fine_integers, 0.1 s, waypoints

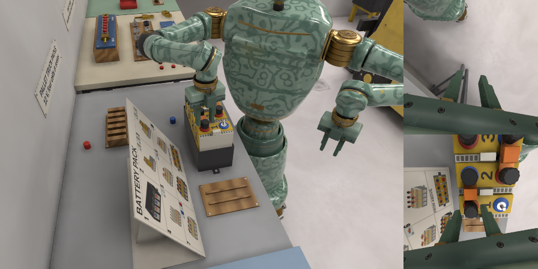R 504 -82 203, 0 0 -100, -78 63 0, 36. L 364 301 117, 0 0 -100, 17 99 0, 32. Base. Camera 1128 207 772, -66 -32 -68, -44 90 1
50442,-8238,20336,-13514,28331,47,3620,36432,30061,11725,2653,31285,-12,3190,0,0,0

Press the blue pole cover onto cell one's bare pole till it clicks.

48628,-11354,23336,-19149,24815,-25,3620,36419,30050,11754,2579,31240,92,3189,2,1,0
